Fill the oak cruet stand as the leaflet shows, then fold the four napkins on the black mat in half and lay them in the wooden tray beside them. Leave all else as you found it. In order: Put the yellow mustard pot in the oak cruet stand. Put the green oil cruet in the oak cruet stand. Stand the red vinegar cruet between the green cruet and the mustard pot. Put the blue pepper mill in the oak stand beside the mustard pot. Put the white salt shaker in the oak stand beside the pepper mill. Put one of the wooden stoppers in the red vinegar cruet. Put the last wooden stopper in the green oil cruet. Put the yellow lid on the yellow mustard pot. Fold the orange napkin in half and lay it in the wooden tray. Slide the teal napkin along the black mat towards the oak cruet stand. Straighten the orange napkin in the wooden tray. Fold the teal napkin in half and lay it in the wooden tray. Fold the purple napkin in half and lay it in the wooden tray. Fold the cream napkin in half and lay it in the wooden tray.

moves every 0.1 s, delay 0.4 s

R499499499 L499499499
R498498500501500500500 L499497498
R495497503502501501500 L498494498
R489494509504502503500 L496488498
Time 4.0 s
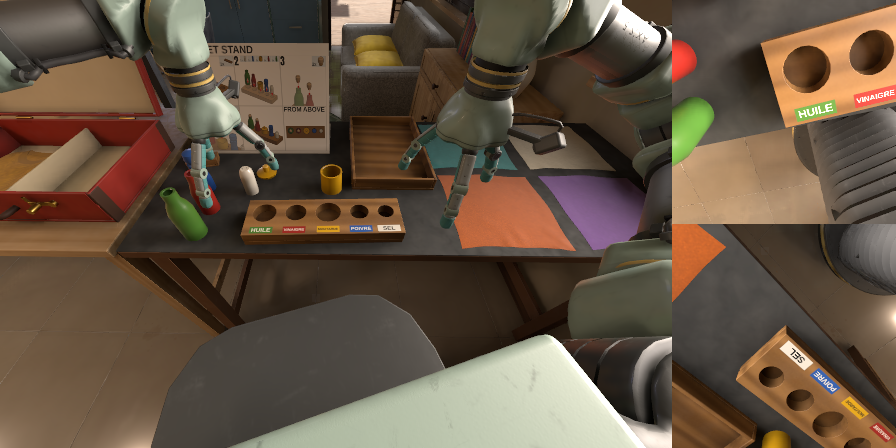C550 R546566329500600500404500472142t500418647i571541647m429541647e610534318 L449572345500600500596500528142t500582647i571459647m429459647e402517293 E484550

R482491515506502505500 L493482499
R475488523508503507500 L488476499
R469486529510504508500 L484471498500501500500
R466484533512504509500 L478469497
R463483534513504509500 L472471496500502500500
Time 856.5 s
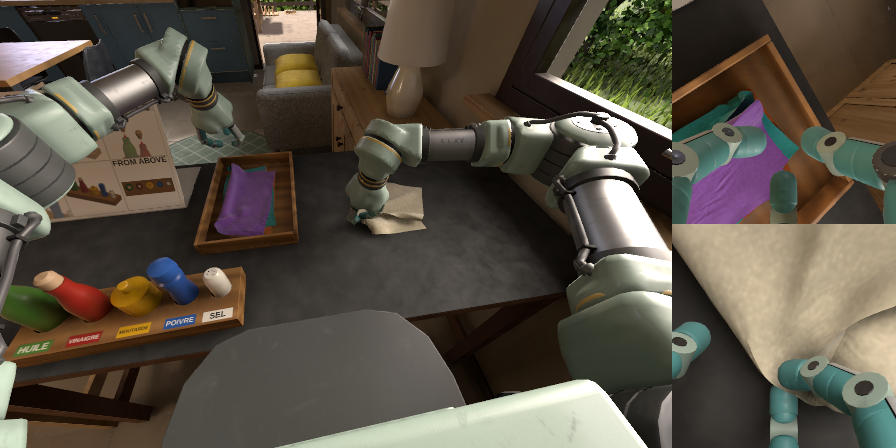C548 R513612359492597524533525409034t500442647i506501645m491505647e586548330 L426582401488586549487449585026t500521647i518489647m482489647e405538307 E490548

R489498489
R490498489
R490499489
R490499489
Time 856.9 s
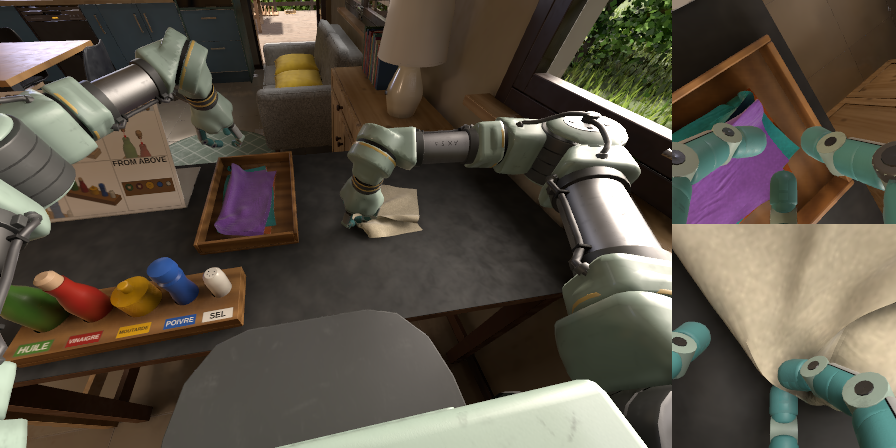C548 R509612356492597524533526409034t500442647i506501645m491505647e583548331 L426582401488586549487449585026t500521647i518489647m482489647e405538307 E490548

R490499489
R490499489
R489499489
R489499488
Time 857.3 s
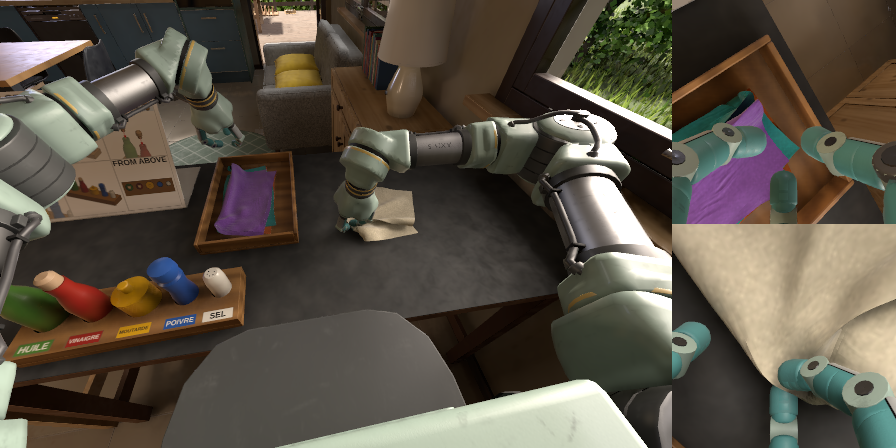C548 R506612353492597524533525409034t500442647i506501645m491505647e581548332 L426582401488586549487449585026t500521647i518489647m482489647e405538307 E490548

R489499488
R490499489
R491499490
R492498491
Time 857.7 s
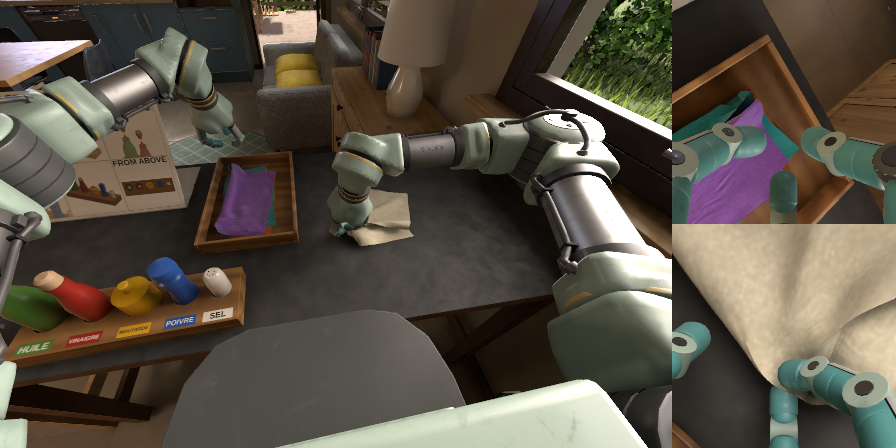C548 R503612350492597524533526409034t500442647i506501645m491505647e577548333 L426582401488586549487449585026t500521647i518489647m482489647e405538307 E490548

R493498492
R495498494
R496499495
R498499497
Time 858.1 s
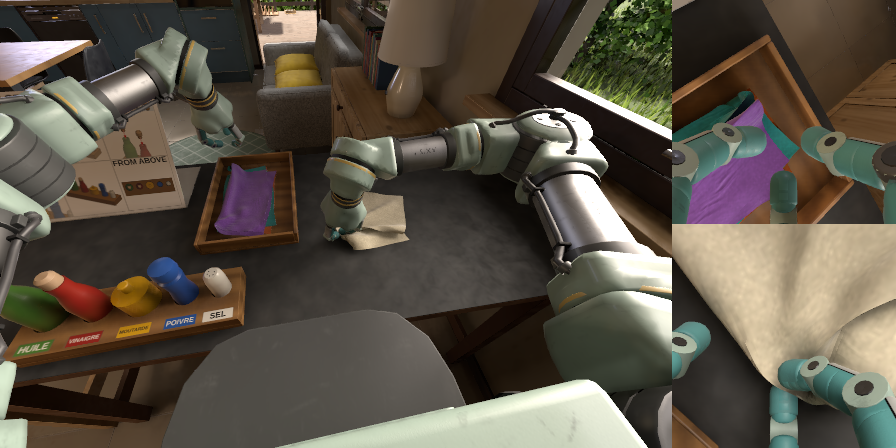C548 R500612347492597524533525409034t500442647i506501645m491505647e574548334 L426582401488586549487449585026t500521647i518489647m482489647e406538307 E490548

hold
hold
hold
hold
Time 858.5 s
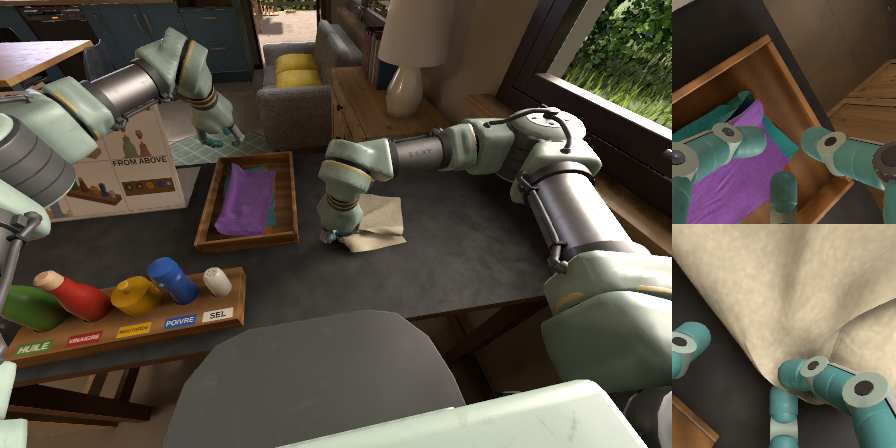C548 R498612345492597524533525409034t500442647i506501645m491505647e573548334 L426582401488586549487449585026t500521647i518489647m482489647e406538307 E490548

hold
R501499500
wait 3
Rt500521500i514511502m488507500 L501498499t500504500i503498500m496498500
Rt500518500i536524500m467519498 L502498498t500513500i511494500m489494500
Ri538525499m464521498 L504498498t500521500i518490500m482490500
Ri521513500m480512500 L505497497t500524500i521488500m479488500
Ri505503500m496502500 L506497496
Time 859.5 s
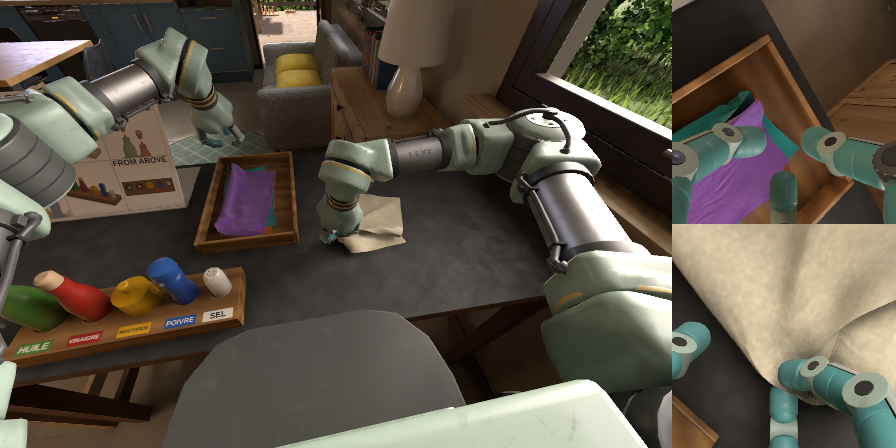C548 R498612345492597524533525409034t500442647i506501645m491505647e573548334 L426582401488586549487449585026t500521647i518489646m482489647e406538307 E490548

R500498499i496497501m504498501 L507496496500500499500
L508497496
R500497499 L509496496
R500496498m501499500 L511497496500500499500
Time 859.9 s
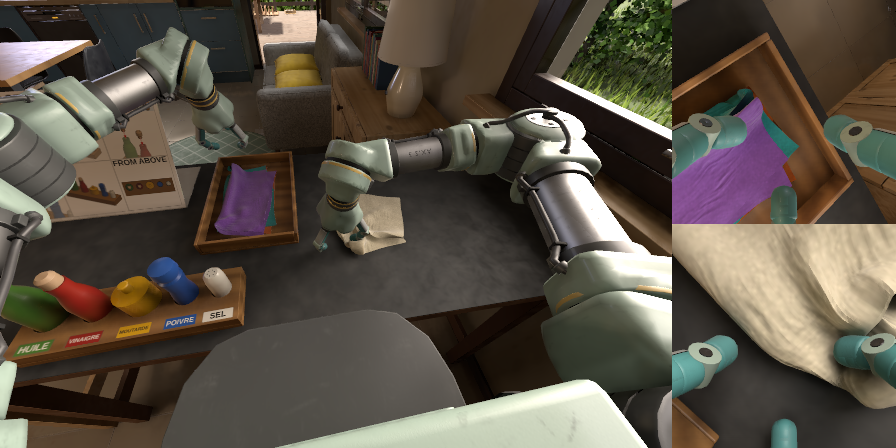C548 R498612345492597524533525409072t500459647i539523645m461523646e573548334 L427582401488586549487449585069t500544647i536479647m464479647e406538307 E490548

R501495498 L514496496500500499500
R501492498 L520497496499501498500
R501490499 L526497495499501498500
R501487499 L531498495498502497500
